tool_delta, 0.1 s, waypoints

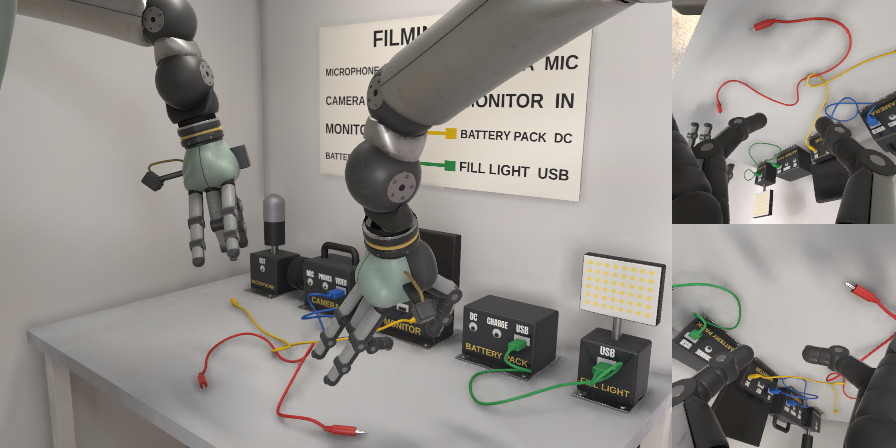R 84 286 712, 16 91 37, -93 27 -26, 44, tips 0 -38 136, 23 103 129, 0 24 131, -23 103 129. L -143 200 859, 26 97 0, 4 -1 100, 48, tips 0 41 145, 23 -103 129, 0 -25 147, -23 -103 129. Base. Camera 395, 0 20 98, 100 0 0

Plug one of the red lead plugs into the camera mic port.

R504519502488504470486t500511493i500500500m500496500r500500500 L501501500500500499485t500486500i500500500m500501500 B500500500
